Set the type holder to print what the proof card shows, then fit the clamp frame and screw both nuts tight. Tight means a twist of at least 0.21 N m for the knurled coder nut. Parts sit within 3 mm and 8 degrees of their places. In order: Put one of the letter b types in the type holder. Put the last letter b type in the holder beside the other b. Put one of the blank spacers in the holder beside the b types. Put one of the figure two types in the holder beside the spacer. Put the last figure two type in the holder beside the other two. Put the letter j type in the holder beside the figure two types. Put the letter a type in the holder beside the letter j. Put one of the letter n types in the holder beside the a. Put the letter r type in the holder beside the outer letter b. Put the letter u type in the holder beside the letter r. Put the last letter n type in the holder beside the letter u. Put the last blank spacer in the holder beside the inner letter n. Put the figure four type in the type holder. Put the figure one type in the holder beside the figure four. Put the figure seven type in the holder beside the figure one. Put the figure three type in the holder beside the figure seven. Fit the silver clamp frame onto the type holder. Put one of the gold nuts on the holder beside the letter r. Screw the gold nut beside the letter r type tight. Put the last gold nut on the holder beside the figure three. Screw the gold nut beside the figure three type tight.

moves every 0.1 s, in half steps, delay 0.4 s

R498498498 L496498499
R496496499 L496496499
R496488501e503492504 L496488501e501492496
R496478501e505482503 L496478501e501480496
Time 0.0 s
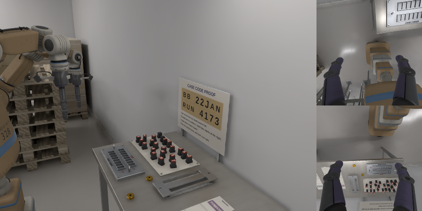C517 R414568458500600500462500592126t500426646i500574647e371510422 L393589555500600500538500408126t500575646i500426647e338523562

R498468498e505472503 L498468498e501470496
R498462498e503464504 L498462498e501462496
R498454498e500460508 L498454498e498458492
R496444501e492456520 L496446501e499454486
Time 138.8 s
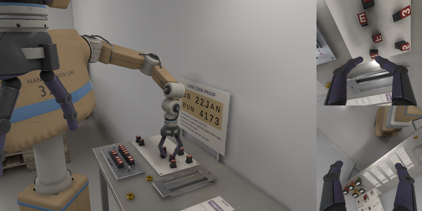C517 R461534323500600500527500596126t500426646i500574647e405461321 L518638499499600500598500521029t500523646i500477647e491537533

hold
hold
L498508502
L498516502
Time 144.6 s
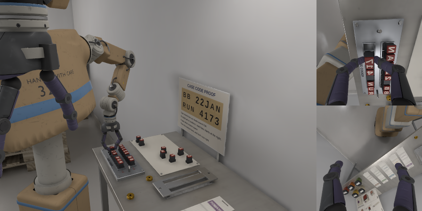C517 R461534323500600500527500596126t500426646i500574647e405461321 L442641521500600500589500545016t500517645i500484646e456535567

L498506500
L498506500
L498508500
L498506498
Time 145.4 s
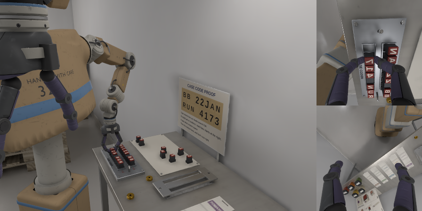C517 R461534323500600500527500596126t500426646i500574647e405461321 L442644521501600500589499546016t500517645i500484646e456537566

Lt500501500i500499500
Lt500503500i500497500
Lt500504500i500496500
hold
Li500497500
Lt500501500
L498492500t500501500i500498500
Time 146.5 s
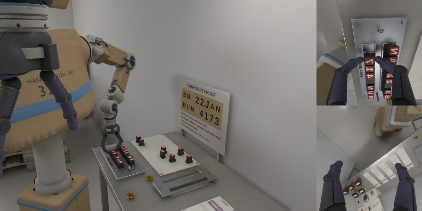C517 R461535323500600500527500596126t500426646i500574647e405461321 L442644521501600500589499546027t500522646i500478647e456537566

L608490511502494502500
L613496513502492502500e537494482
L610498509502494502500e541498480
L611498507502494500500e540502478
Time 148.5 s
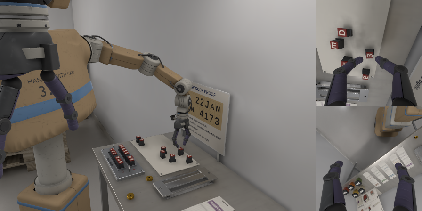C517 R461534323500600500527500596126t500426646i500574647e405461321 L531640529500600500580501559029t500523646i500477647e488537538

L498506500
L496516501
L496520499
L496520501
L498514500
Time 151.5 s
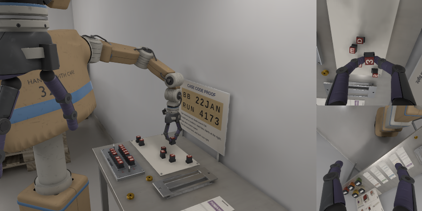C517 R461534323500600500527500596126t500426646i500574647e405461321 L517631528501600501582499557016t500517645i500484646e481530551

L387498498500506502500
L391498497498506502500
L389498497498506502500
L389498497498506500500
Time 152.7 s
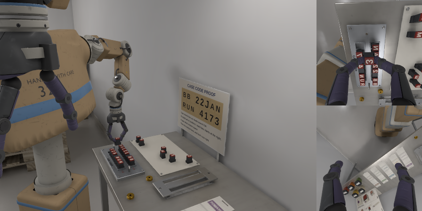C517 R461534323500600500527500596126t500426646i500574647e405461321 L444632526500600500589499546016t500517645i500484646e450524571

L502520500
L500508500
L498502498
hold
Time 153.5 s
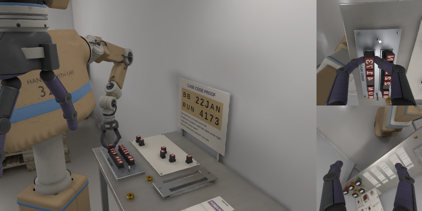C517 R461534323500600500527500596126t500426646i500574647e405461321 L439641526500600500589500546016t500517645i500484646e453532569

L496504501
L496506499502500500500
L498508498
L500508500
L498506500
L496506499
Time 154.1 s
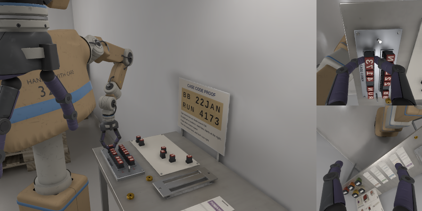C517 R461534323500600500527500596126t500426646i500574647e405461321 L439642526501600500589499546016t500517645i500484646e453532569

hold
L498500500
L498498500
hold
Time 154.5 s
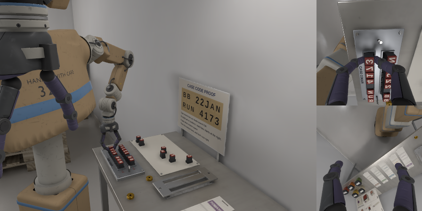C517 R461535323500600500527500596126t500426646i500574647e405461321 L439644526501600501589499546016t500517645i500484646e454534568

Lt500491497i500513495
Lt500497499i500505499
Lt500501500i500499500
Lt500503500i500497500
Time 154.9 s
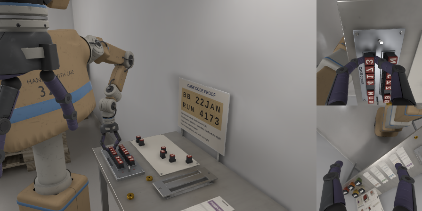C517 R461534323500600500527500596126t500426646i500574647e405461321 L439644526501600501589499546016t500517645i500484646e454535567

Lt500504500i500496500
hold
Li500497500
Lt500501500
L498496498i500498500
L498482498t500501500
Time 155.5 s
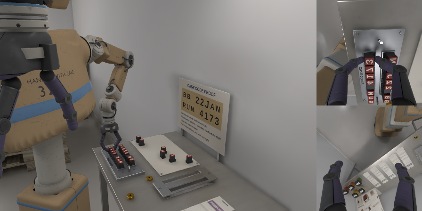C517 R461534323500600500527500596126t500426646i500574647e405461321 L439644526501600501589499546026t500522646i500480646e454535567

L498470500
L498476500
hold
hold
hold
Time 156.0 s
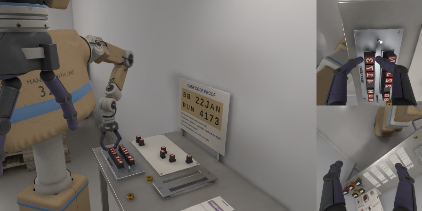C517 R461534323500600500527500596126t500426646i500574647e405461321 L439641526501600501589499546029t500523646i500478646e453532568

hold
L500482498t500506500i500493500
L507468493500496500500t500518500i500481500
L526472475498488500500t500529500i500471500
L546484456498482500500t500532500i500465500
L559494450500476500500t500521500
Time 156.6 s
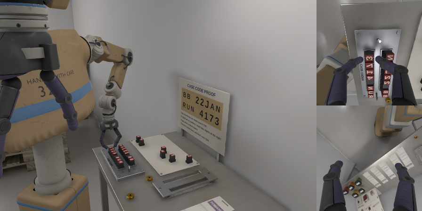C517 R461535323500600500527500596126t500426646i500574647e405461321 L439640526501600501589499546029t500523646i500477646e452531569

L565496448502470502500t500513500e583538445
L569498448502466502500e589532436
L567498448502464500500
L565498447502462500500
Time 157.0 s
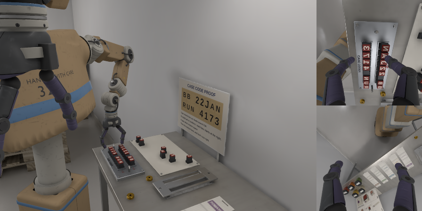C517 R461534323500600500527500596126t500426646i500574647e405461321 L447635519501600500584499555096t500557646i500444648e459533566

L565498447502460502500
L565498447500458500500
L566498444500456500500
L565498445500456500500
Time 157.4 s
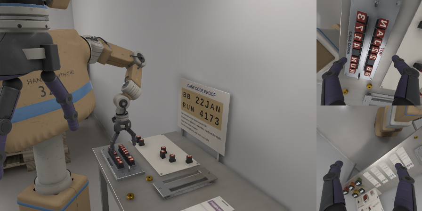C517 R461535323500600500527500596126t500426646i500574647e405461321 L462635508501600500567499574112t500565646i500436647e475538553

L565498447500456500500
L565498447500456500500
L565498447500456498500e530498445
L565496447500456498500e528498444
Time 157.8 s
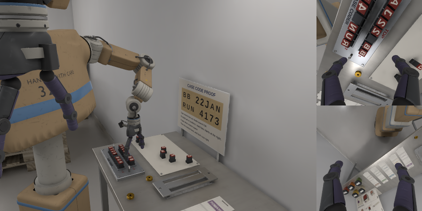C517 R461534323500600500527500596126t500426646i500574647e405461321 L477635497500600501540499591113t500565646i500436647e485540542

L565496448500458498500e524500444
L565498448500460498500e521500443
L565498447500462498500
L563496449500466500500
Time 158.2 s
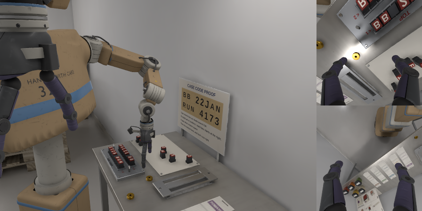C517 R461534323500600500527500596126t500426646i500574647e405461321 L490635486500600501512499599113t500565646i500436647e490540533

L563496449498468498500
L561502449498472498500
L556508454500476498500
L541518468500482498500
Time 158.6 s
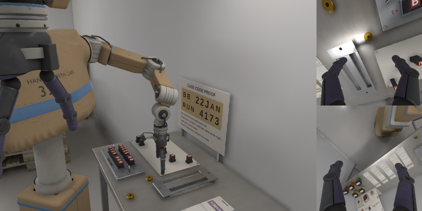C517 R461535323500600500527500596126t500426646i500574647e405461321 L505635475500600501481499598113t500565646i500436647e495540520

L525528481500488498500
L509526494500494498500
L502516500
L498508502
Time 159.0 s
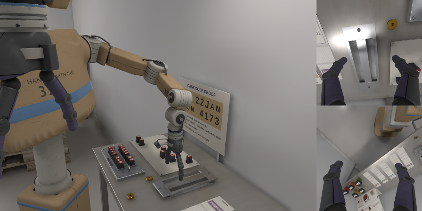C517 R461535323500600500527500596126t500426646i500574647e405461321 L519636464499600500460500592113t500565646i500436647e497541505

L496502503500500498500
hold
L498496502
hold
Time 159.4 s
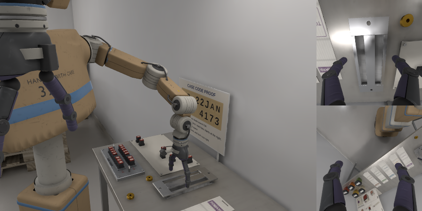C517 R461535323500600500527500596126t500426646i500574647e404461321 L523642461499600500455500589113t500565646i500436647e496544499

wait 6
L497498505
hold
hold
hold
L504502509
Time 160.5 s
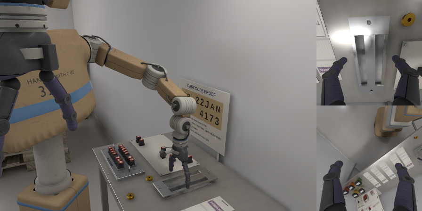C517 R461535323500600500527500596126t500426646i500574647e405461321 L523642461500600500455500589113t500565646i500436647e496544499

L511506516
L518508517
L521506514
L521510514
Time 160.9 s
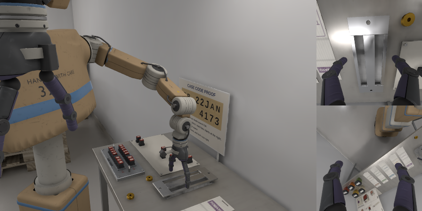C517 R461535323500600500527500596126t500426646i500574647e405461321 L523643462500600500455500589113t500565646i500436647e496545499

L519514513
L512516510
L505516507
L501510506
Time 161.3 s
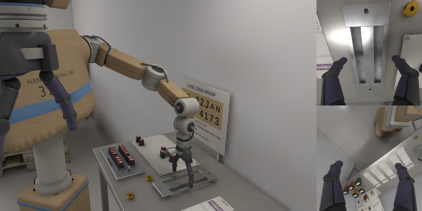C517 R461535323500600500527500596126t500426646i500574647e405461321 L528645465500600500455500589113t500565646i500436647e495545496

L501506504
L498502502
hold
hold
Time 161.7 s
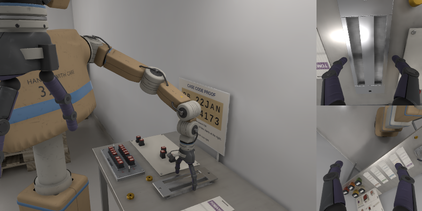C517 R461535323500600500527500596126t500426646i500574647e405461321 L530649466499600500455500589113t500565646i500436647e494547492

hold
hold
hold
L494496503
L493496504
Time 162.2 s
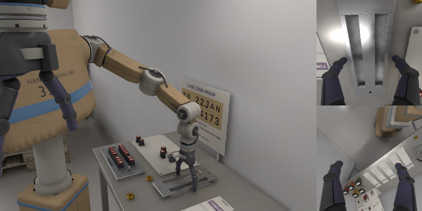C517 R461535323500600500527500596126t500426646i500574647e405461321 L531650466500600500455500589113t500565646i500436647e493548490

hold
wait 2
Lt500487500i500511500
hold
Lt500490500i500511500
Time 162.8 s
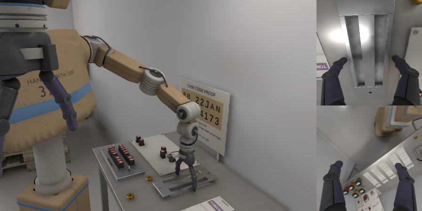C517 R461535323500600500527500596126t500426646i500574647e405461321 L531650466500600500455500589113t500565646i500436647e493548491

Lt500497500i500499500
Lt500497501i500516501
Lt500485501i500534499
Lt500475500i500547494
Lt500474499i500544494
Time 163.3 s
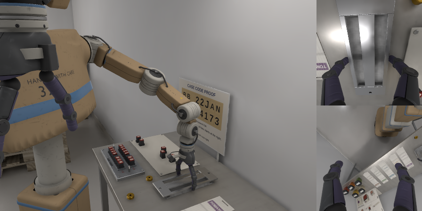C517 R461535323500600500527500596126t500426646i500574647e405461321 L531650466500600500455500589095t500554646i500443647e493548491

Lt500469497i500546492
hold
L497496505t500470497
Li500546491
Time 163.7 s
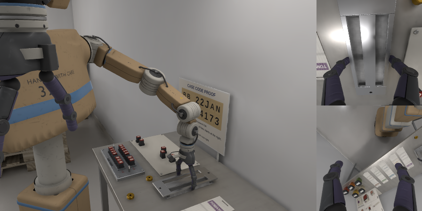C517 R461535323500600500527500596126t500426646i500574647e404461321 L531650466500600500455500589091t500554647i500446647e493548491

hold
L497490505
L497478505
L496462503
L496444501
L480436510500508500500
L454442525500520500500
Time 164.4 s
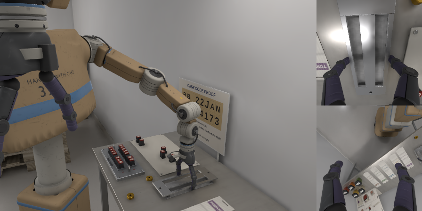C517 R461535323500600500527500596126t500426646i500574647e404461321 L530649467500600500455500589091t500554647i500446647e494548492

L431462542500532500500e504478585
L420478550500542502500e495484580
L414490551500546502500e490492571
L414494551500550502500e486494564
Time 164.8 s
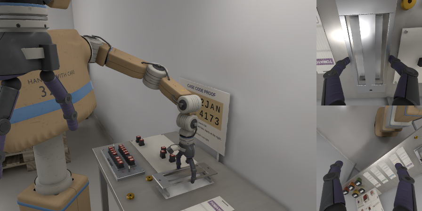C517 R461535323500600500527500596126t500426646i500574647e404461321 L528639468500600500459500591091t500554647i500447647e497542506

L416496549500554502500e483494558
L418496549500556502500e482494552
L421494546500554502500e481494549
L421494546500554502500e479496547
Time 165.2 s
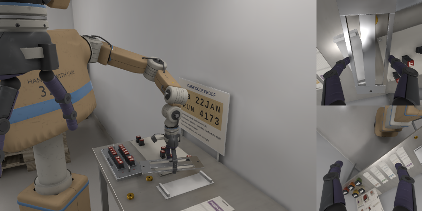C517 R461534323500600500527500596126t500426646i500574647e404461321 L513636477501600500484500599091t500554647i500447647e495539520

L425494543500552502500e478496543
L421494546500554502500e476496541
L421494546500552502500e472498544
L418494549500550502500e468498545
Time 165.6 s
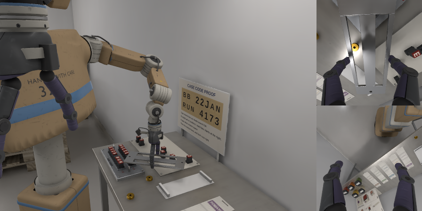C517 R461535323500600500527500596126t500426646i500574647e405461321 L496636487501600500525499597091t500554647i500447647e491538533

L420494548500548502500e466496545
L427494543500542500500e465498539
L432494540500534500500
L441494534500526500500
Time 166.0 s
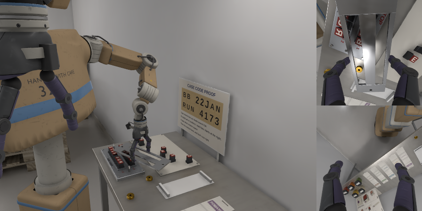C517 R461534323500600500527500596126t500426646i500574647e405461321 L477636498500600500565500576091t500554647i500447647e483538545

L450496528500518500500
L461498522500512502500
L472500516500508502500
L485504507500504500500
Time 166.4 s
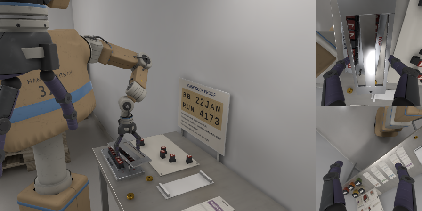C517 R461534323500600500527500596126t500426646i500574647e405461321 L463636506500600500583500556091t500554647i500447647e476538552

L493504504500502500500
hold
hold
hold
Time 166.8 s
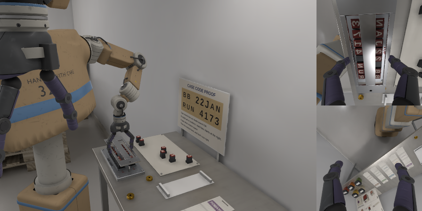C517 R461534323500600500527500596126t500426646i500574647e405461321 L454637512500600501589500546091t500554647i500447647e470538558

hold
L498494498
L499494496
L499494496
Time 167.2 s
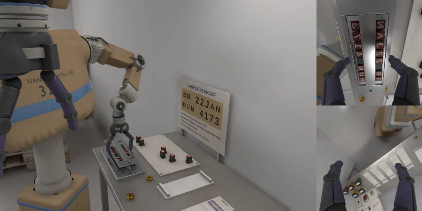C517 R461534323500600500527500596126t500426646i500574647e405461321 L454638512499600501589500546091t500554647i500447647e469538558

hold
hold
hold
L498496498
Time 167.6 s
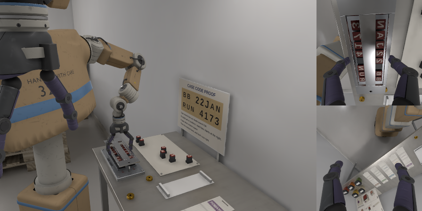C517 R461534323500600500527500596126t500426646i500574647e405461321 L454638511499600501589500546091t500554647i500447647e470539557

L498496498500500498500
L498498498
L498498500
L498500500
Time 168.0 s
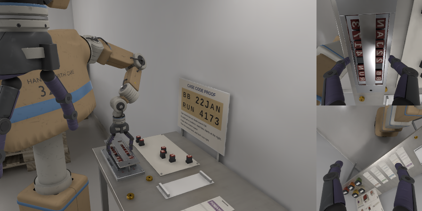C517 R461534323500600500527500596126t500426646i500574647e405461321 L454638511499600501589500546091t500554647i500447647e470539557

L498502500
L498502498
L496500499
hold
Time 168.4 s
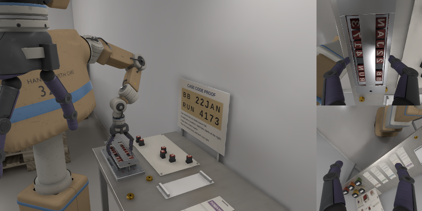C517 R461534323500600500527500596126t500426646i500574647e405461321 L455639511500600500589500546091t500554647i500447647e470540557

L498494500
hold
hold
hold
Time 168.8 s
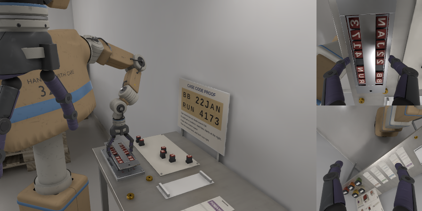C517 R461534323500600500527500596126t500426646i500574647e405461321 L454641511500600500589500546091t500554647i500447647e470540557

hold
L498496500
L498498502500502500500
L496502501
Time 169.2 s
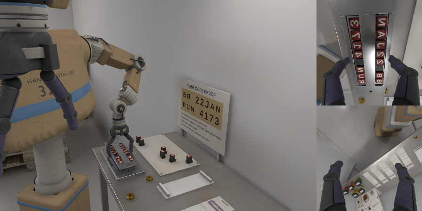C517 R461534323500600500527500596126t500426646i500574647e405461321 L455641511500600500589500546091t500554647i500447647e470540557

L496504501
L498504498
L498504498
L498504498
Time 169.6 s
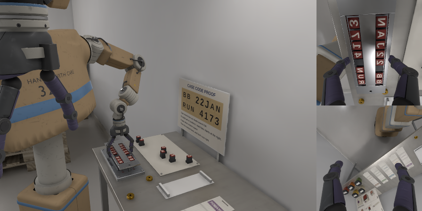C517 R461534323500600500527500596126t500426646i500574647e405461321 L455642511500600500589500545091t500554647i500447647e469541557

L498504498
L498504500
L498504500
L498492498
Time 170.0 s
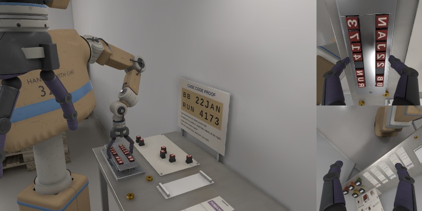C517 R461534323500600500527500596126t500426646i500574647e405461321 L455644511500600501589500545091t500554647i500447647e469542557

hold
hold
hold
hold
